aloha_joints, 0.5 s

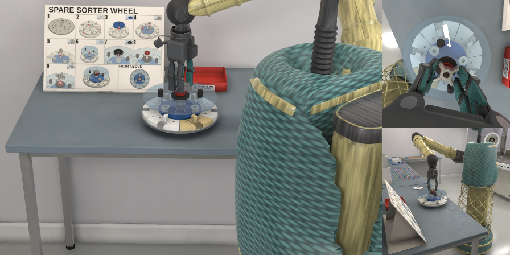R joints 121 38 55 105 -69 -71 -149, 731 -159 137, -1 -1 -100, 42 -91 0, 46. Torso joints 618. Base. Camera -723 931 958, 69 -54 -47, -61 -79 2
[2.113, 0.660, 0.951, 1.833, -1.211, -1.236, -2.602, 0.41, 0.618, 0.000, 0.000, 0.000]

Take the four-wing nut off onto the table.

[2.125, 0.661, 0.955, 1.831, -1.197, -1.246, -2.606, 0.32, 0.618, 0.000, 0.000, 0.000]
